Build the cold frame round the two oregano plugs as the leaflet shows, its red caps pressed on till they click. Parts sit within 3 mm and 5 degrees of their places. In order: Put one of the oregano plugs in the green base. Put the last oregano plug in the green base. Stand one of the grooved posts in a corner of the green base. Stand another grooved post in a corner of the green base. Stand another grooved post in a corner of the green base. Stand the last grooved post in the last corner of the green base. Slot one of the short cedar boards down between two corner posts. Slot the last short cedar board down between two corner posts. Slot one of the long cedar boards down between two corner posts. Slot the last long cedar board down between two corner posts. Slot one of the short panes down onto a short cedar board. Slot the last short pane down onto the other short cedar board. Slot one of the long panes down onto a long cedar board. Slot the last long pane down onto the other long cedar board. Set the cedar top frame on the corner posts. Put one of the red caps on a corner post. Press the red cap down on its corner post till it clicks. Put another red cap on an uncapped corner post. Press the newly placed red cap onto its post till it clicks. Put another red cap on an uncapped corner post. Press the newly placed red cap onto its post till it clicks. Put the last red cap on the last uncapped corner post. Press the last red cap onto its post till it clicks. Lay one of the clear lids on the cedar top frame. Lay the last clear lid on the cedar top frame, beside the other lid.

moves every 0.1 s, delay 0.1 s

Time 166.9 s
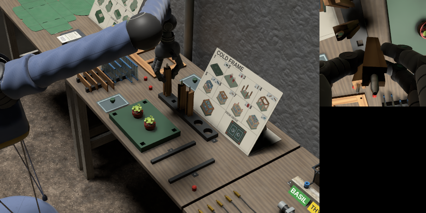C538 R512816714501600501404501473020t500479676i515521678m485521678e491704612

R475487447499531502500e494504446
R476493447499531501500e492507446
R477497445499532501500e491512445
R478500445499532501500e490516445
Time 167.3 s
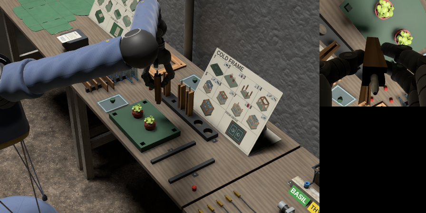C538 R502812690501600500402501520020t500479676i515521678m485521678e487705587

R478504444499532501500e489520445
R477507445499531501500e487522445
R478513446499529501500e485525447
R479519450499526501500e484527451
